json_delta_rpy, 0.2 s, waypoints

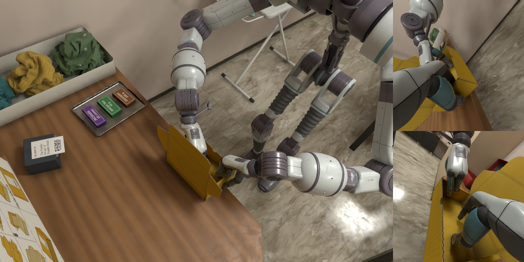R 684 -35 811, 18 13 -97, 37 91 19, 29, tips 20 24 153, 22 92 155, 9 54 93. L 656 102 817, 42 1 -91, -4 100 0, 0, tips 24 -44 152, 25 -69 153, 9 -56 75. Base. Camera 1148 366 1895, -43 -38 -82, -76 64 10

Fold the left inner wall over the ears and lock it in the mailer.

{"right": {"position": {"x": 5.7, "y": -3.7, "z": -0.8}, "rotation": {"roll": -4.7, "pitch": -2.2, "yaw": 7.9}, "grip": 0.26, "thumb": {"thumb_x": -1.0, "thumb_y": -1.3, "thumb_z": 0.3}, "index": {"index_x": -0.3, "index_y": 0.1, "index_z": -0.1}, "middle": {"middle_x": 0.4, "middle_y": -0.2, "middle_z": -0.6}}, "left": {"position": {"x": -0.9, "y": 2.8, "z": -19.8}, "rotation": {"roll": 0.3, "pitch": -0.3, "yaw": 0.0}, "thumb": {"thumb_x": -1.4, "thumb_y": -7.4, "thumb_z": -2.2}, "index": {"index_x": 0.8, "index_y": 5.5, "index_z": -1.8}, "middle": {"middle_x": 0.2, "middle_y": 0.5, "middle_z": 3.3}}}
